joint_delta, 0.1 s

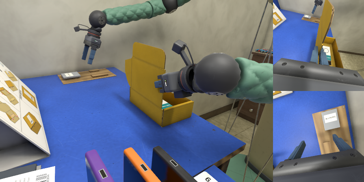R joints 41 46 -52 74 56 -61 9, 903 -461 912, 34 8 -94, 20 -98 -1, 93. L joints 11 11 -14 93 73 -74 109, 727 34 944, 14 -89 -43, -99 -15 -1, 6. Torso joints 946. Base. Camera 980 497 1145, -32 -86 -40, -94 34 3

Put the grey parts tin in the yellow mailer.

R531462499384524524421500 L500500500501500500502494 B500500500
